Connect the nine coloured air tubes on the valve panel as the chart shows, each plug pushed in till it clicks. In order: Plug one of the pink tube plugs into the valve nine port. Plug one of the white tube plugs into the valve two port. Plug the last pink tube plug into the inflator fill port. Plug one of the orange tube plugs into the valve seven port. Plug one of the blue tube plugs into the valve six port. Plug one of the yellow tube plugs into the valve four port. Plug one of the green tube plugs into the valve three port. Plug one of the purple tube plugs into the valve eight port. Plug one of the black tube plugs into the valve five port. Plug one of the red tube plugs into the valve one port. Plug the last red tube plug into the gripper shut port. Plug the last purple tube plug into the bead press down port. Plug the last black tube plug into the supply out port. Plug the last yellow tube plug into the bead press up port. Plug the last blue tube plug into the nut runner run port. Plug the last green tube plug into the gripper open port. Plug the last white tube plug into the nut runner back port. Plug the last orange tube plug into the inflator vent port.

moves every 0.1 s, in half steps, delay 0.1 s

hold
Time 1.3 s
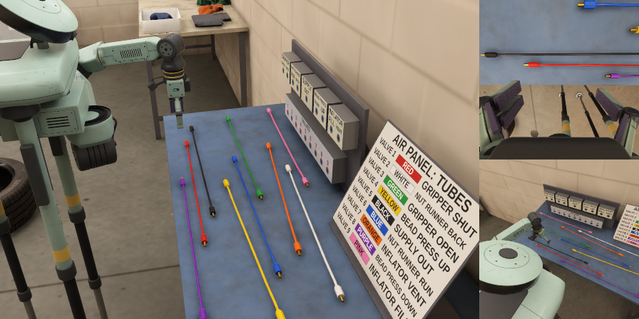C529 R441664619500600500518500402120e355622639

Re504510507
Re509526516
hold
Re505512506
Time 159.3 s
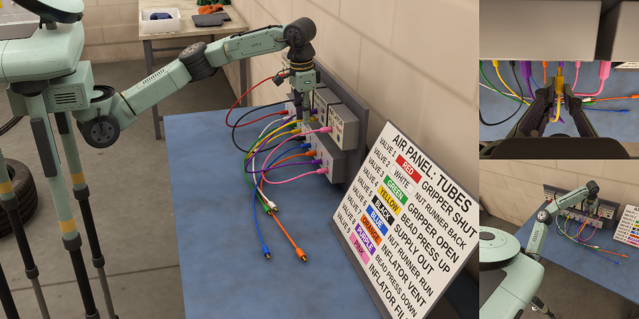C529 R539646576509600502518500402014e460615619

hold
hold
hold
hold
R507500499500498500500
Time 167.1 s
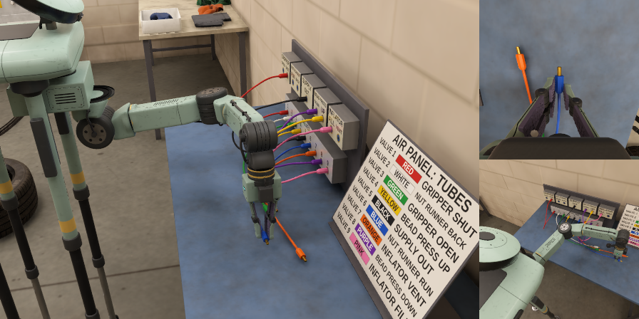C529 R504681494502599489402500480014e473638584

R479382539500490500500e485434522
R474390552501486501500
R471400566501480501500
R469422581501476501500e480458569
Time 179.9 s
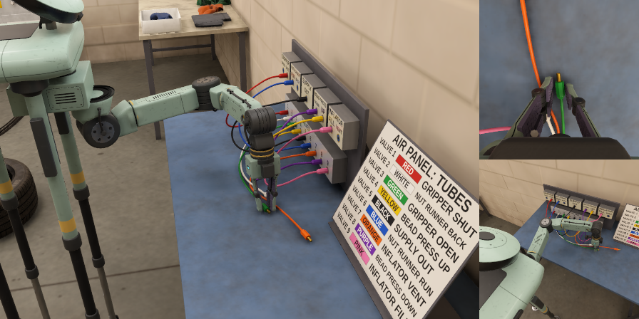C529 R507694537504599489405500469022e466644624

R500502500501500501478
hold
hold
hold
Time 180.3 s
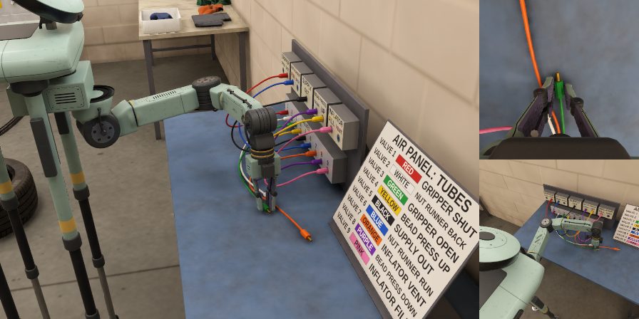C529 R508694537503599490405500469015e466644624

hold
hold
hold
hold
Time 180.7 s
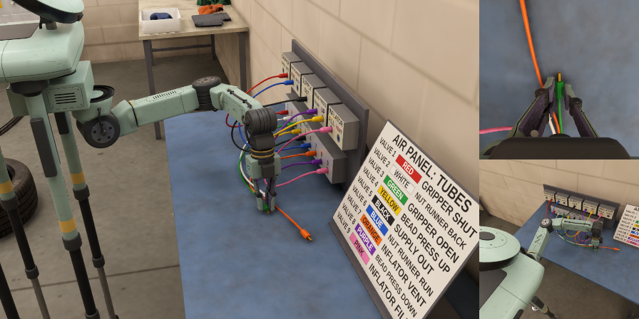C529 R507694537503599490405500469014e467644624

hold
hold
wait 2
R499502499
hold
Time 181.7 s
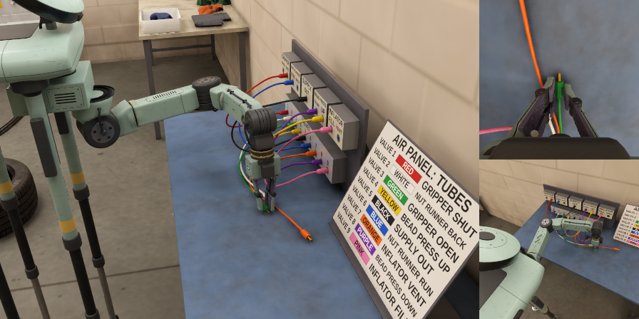C529 R507694537503599490405500469014e467644624

hold
hold
hold
R498504507
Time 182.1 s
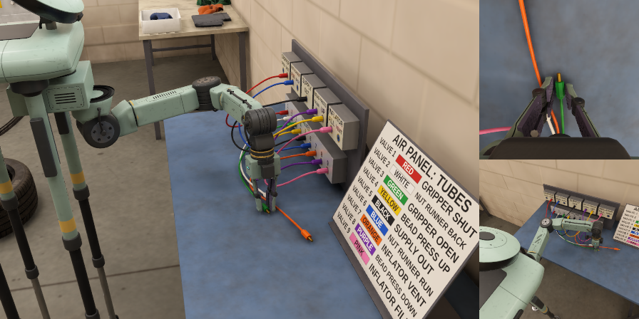C529 R507694537503599490405500469021e467643624

R495504515499500499479
R497504517
R498504510
R498504504
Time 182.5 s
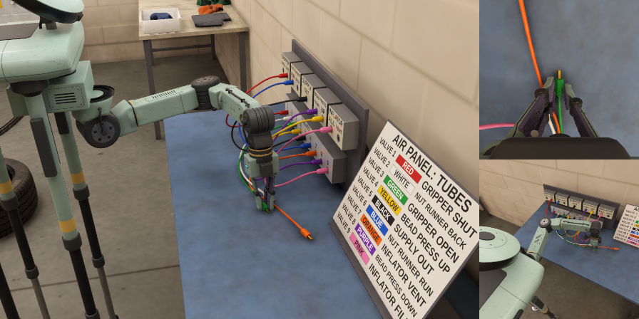C529 R507694539504599490405501470015e466644626

hold
hold
hold
hold
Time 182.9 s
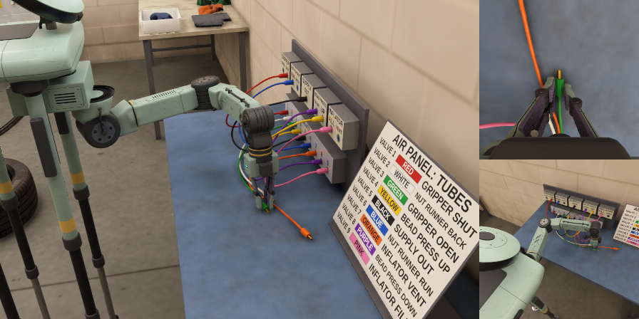C529 R507694539504599490405501470014e465644626

R500504500501500501510
R500504500501500501508
hold
R501504501
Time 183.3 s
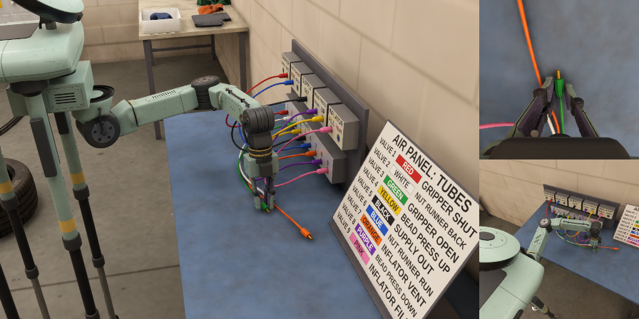C529 R506694539504599490405501470021e466644626

R501500501
R501480501
R501456501499500501506
R500434500e497464494
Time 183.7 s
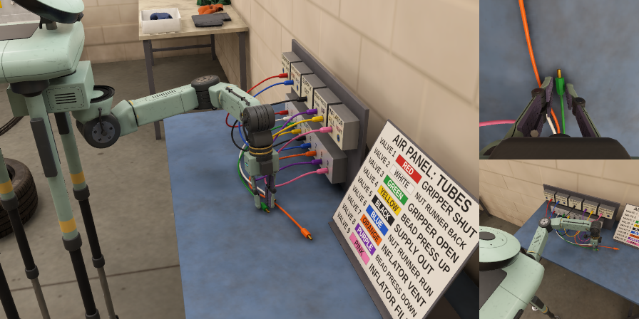C529 R507691539503599490405500470022e466643626

R500430500500500500500e497458491
R500438500e497466491
R499456499e499478493
R500478500
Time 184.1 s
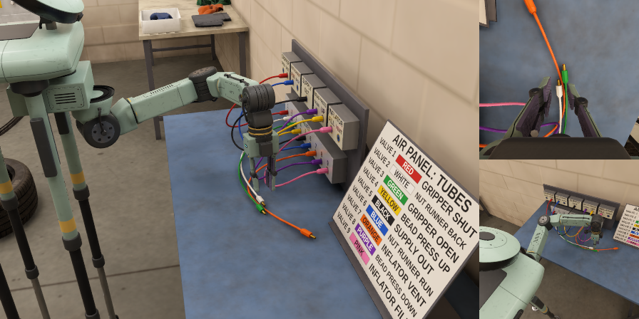C529 R506677539503599490405500470028e465636625

hold
hold
R502502496
R504512475500496500500
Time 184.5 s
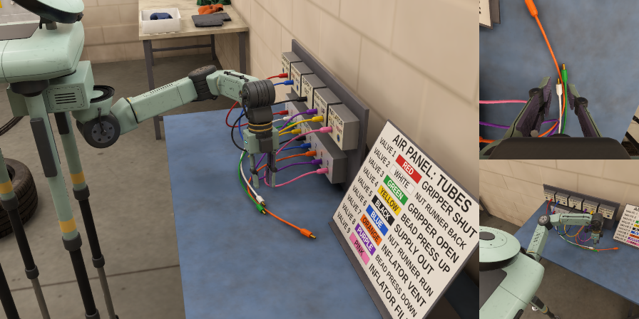C529 R507676539503599490405500470028e465635624

R506524451500492500495
R508538432500488500500
R509546428500486500494e522510441
R507552444500490500500
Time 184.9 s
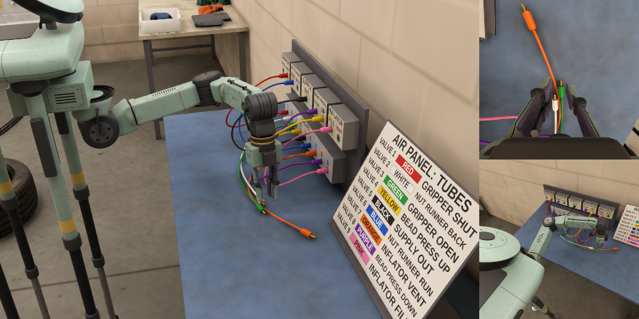C529 R508682528503599490407500463022e468637616

R504554466500494497500
R502546484
R499530496
R500516500
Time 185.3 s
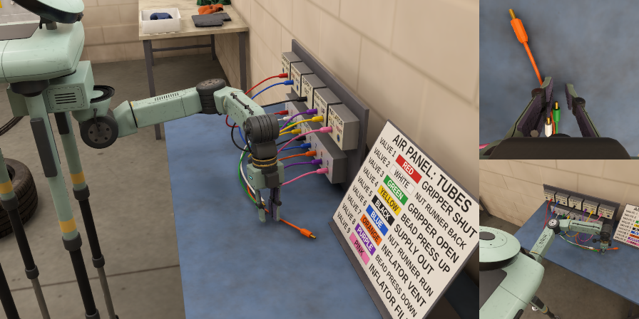C529 R509692521505599491409501460022e471641610

R500508503
R502504511
R502502523
R496502531
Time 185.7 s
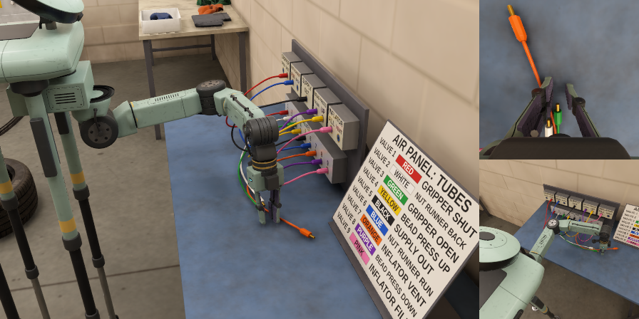C529 R509693523505599491409501460022e471642611

R491502534e491498531
R485502534e489496532
R485502534e488496534
R485502534
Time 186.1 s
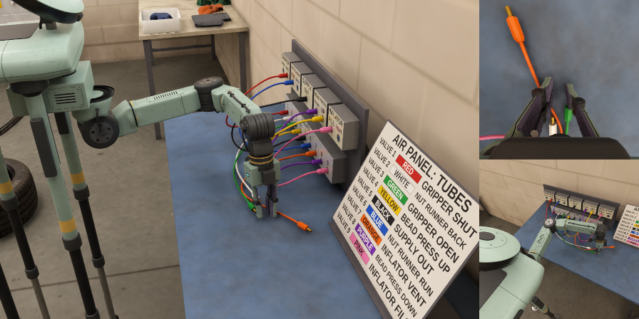C529 R507694529505599491408501460022e469642617

R485502534500500503500
R486502532
R488502531
R492502518
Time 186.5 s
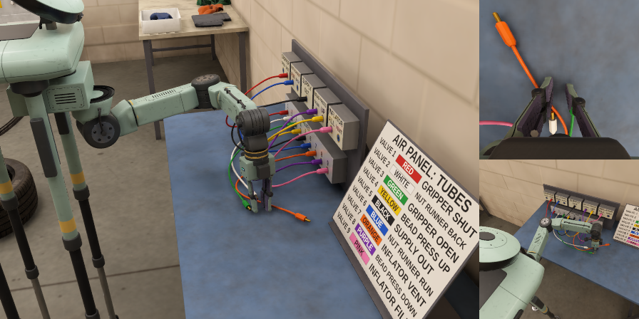C529 R504693536505599490408500460022e466642624

hold
R500504500
R500504500500500500478
hold
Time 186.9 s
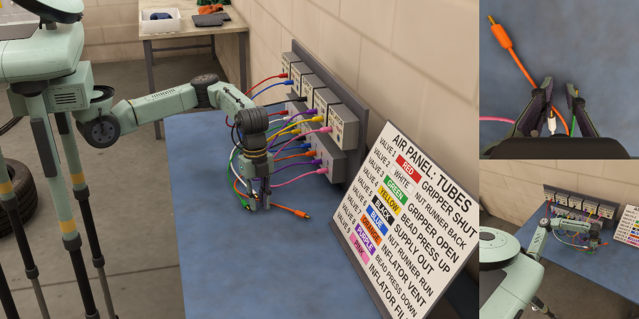C529 R503694538505599491408500460022e465642627

hold
hold
hold
hold
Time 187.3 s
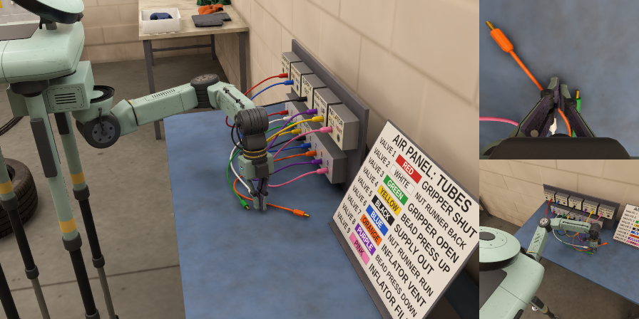C529 R503694538505599491408500460000e465643627

hold
hold
R500500500500500500522
hold
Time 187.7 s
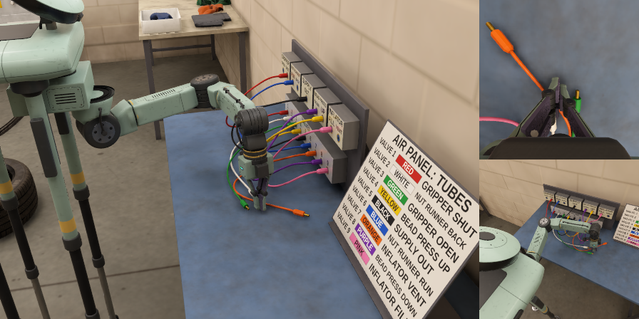C529 R503694538505599490408500460000e465643627

hold
hold
R500500500
hold
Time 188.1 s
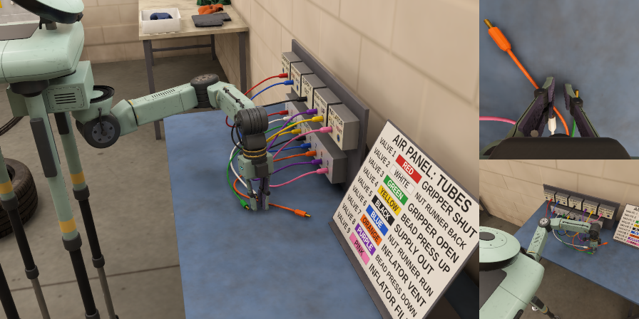C529 R503694538505599490408500460021e465643627

hold
hold
R501490501
R500470500
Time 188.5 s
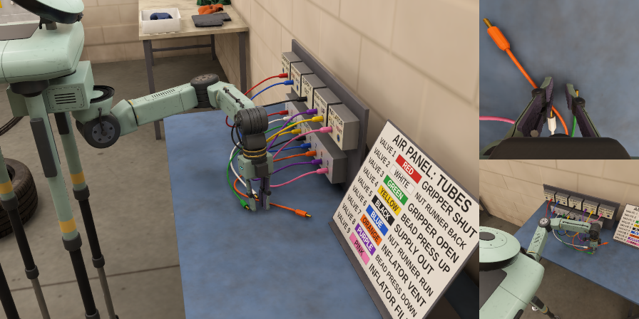C529 R503694538505599491408500460022e465642627

R500446500500500500506e499470493
R500430500e497460491
R500430500e497464491
R499446499e497470491
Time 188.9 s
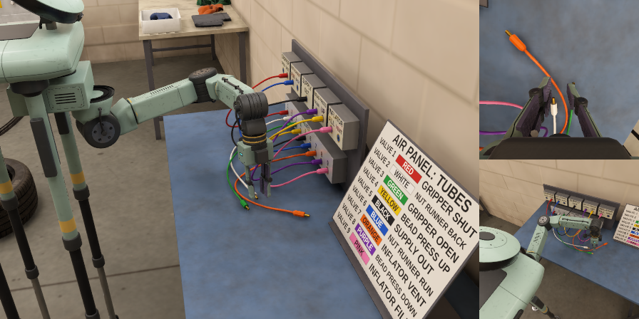C529 R503681538505599491409500460028e465637626

R501466499
R500484500
hold
hold
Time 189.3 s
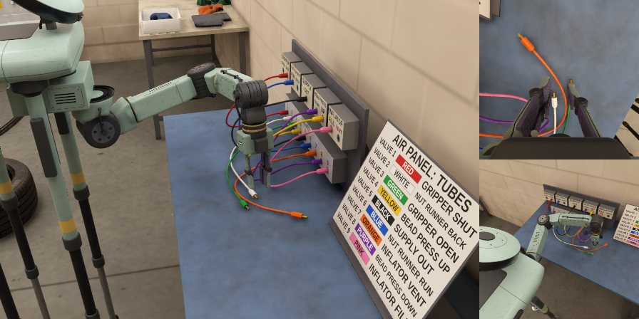C529 R503675538504599491408500460028e464633625

hold
R483514508503500503497
R467526517506500503494
R455540523510500505500
R455548523514502506500
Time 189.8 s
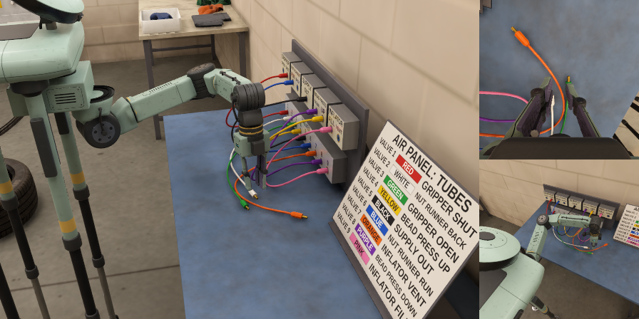C529 R499678540503600493408500460022e464634627

R467552517511502506500
R481548509e500514506
R491538505501500501500
R496528501
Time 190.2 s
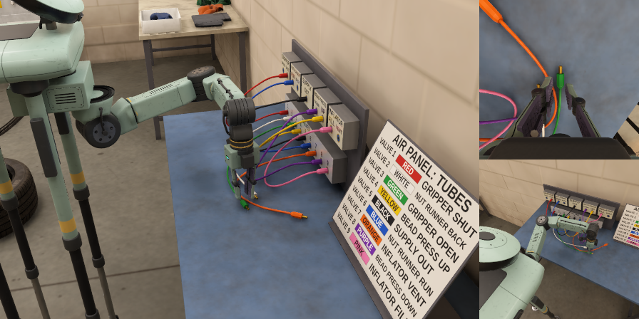C529 R492688543500600500408500460022e463637629

R500518500
R501510499
R500504500
R500502500
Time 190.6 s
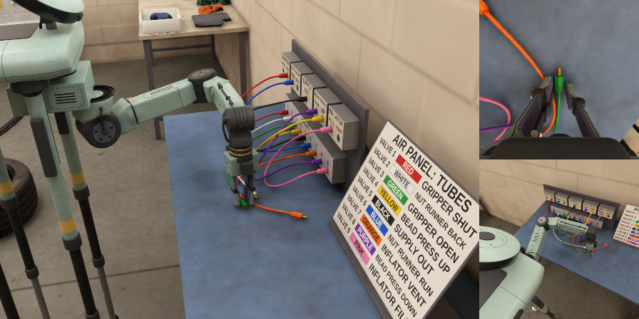C529 R492693544500600500408500460022e463639629

R500502500500500500478
hold
hold
hold
hold
